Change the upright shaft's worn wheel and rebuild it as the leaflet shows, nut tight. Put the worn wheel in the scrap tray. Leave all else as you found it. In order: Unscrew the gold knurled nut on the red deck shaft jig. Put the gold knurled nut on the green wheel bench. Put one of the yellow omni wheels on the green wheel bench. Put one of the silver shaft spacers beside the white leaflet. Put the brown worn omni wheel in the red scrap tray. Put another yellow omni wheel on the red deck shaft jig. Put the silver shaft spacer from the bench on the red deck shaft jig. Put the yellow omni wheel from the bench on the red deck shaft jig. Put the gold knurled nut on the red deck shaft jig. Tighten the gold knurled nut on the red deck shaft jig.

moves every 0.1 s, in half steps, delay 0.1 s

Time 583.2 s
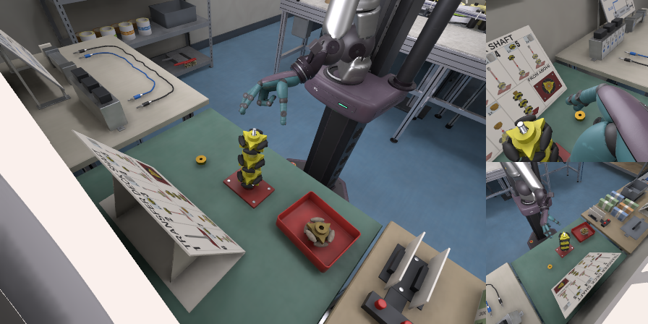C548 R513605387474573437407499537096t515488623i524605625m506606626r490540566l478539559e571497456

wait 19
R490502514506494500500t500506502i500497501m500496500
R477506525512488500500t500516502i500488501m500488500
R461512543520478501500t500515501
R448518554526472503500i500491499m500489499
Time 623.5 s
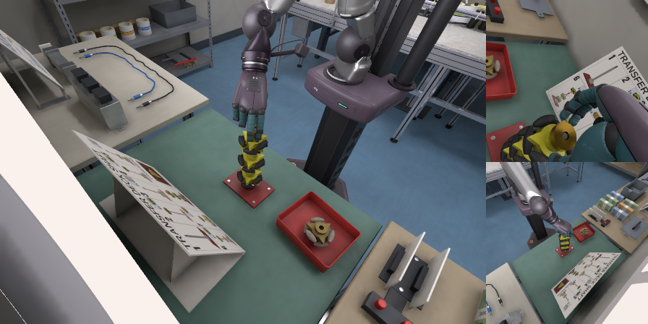C548 R507604370500600501500501400044t515517624i524576625m506576626r490540566l479539560e553502450

R500500506500356498500
R502502504502356498500
R502502504502356500500
R500502504502356500500
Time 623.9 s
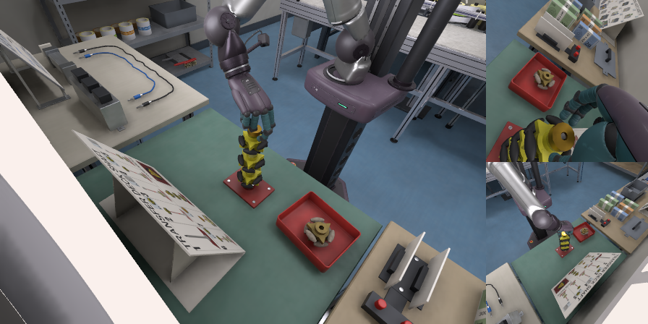C548 R507603370499600499572500430044t515517624i524576625m506576626r490540566l479539560e534513449

R500502504502356500500
R502502504504358500500
R502502504504392500500
R502500502504436502500
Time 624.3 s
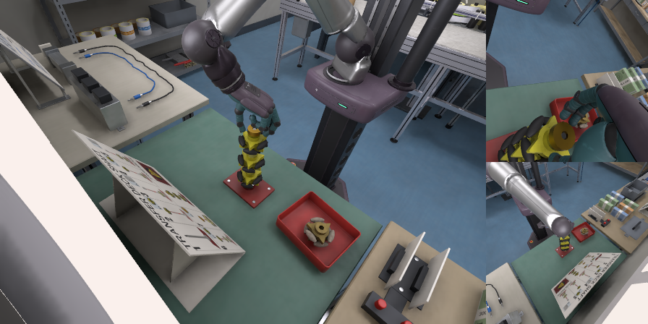C548 R507603370500600498600500504044t515517624i524576625m506576626r490540566l479539560e524525438

R500500504504474502500
hold
hold
hold
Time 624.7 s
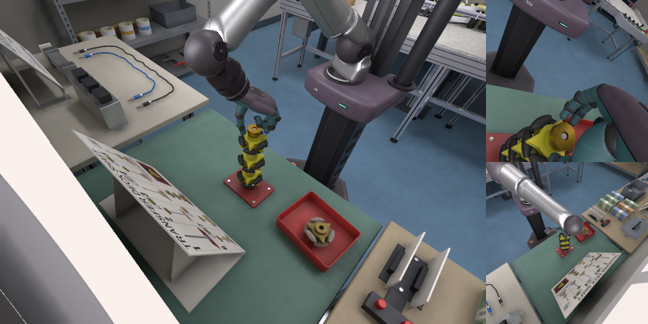C548 R507604371500600499595500531044t515517624i524576625m506576626r490540566l479539560e523528433

R502500500t500505500i500495500m500494500
R502500500502502500500
R502500500502504500500t500505500i500495500m500494500
Rt500504500i500495500m500494500
